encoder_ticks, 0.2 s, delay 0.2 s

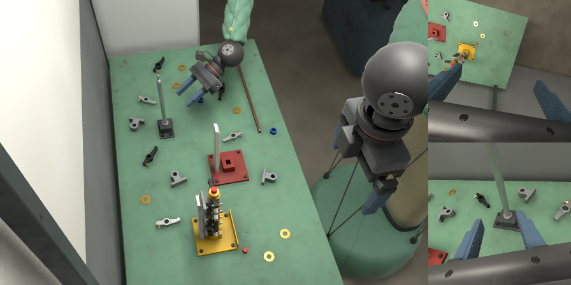R joints 73 55 -114 113 -16 -39 -78, 761 -223 891, 81 32 -49, 37 -93 0, 50. L joints -7 121 20 120 122 -83 36, 574 432 1406, 0 0 -100, 0 100 0, 110. Torso joints 821. Base. Camera 856 728 1981, -12 -56 -82, -98 20 0
2877,2677,755,3331,1866,1603,1162,50,1967,3430,2271,3416,3438,1102,2454,110,821,0,0,2048

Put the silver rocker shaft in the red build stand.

2893,2571,756,3288,2142,1384,1157,50,1970,3428,2270,3418,3438,1101,2455,110,821,0,0,2047
